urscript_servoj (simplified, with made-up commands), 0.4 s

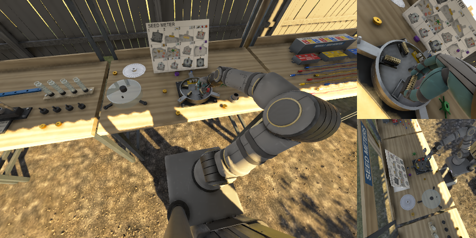R joints 91 22 81 118 -13 23 -18, 487 -76 82, 3 1 -100, 98 18 3, 32, tips 11 16 104, 20 60 105, 5 61 105. Torso joints 478. Base. Head -10 58. Camera 7 146 586, 52 -9 -85, -17 -98 0
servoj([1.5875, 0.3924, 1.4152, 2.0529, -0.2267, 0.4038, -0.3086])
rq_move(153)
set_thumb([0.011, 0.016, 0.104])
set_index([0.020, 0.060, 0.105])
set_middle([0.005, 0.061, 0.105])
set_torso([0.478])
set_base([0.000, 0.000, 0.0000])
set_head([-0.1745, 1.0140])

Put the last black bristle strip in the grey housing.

servoj([1.3767, 0.4909, 1.2135, 1.9231, -0.2446, 0.5626, -0.2448])
rq_move(200)
set_thumb([0.013, 0.029, 0.102])
set_index([0.019, 0.055, 0.104])
set_middle([0.005, 0.055, 0.103])
